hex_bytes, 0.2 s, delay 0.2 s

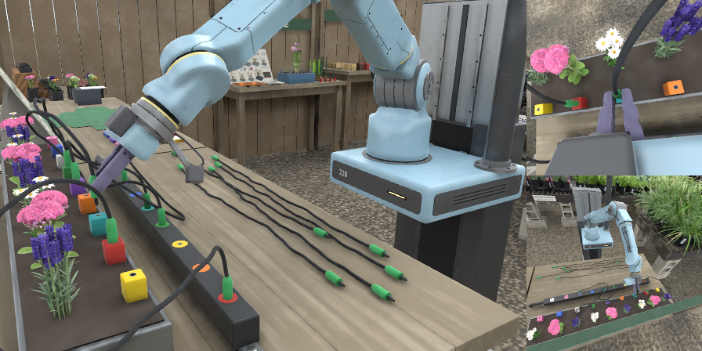R -213 191 575, -62 69 -38, -50 4 87, 10. Base. Camera 352, 0 30 95, 100 0 0

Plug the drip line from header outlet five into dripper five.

7A8805853800800800FF9800800800
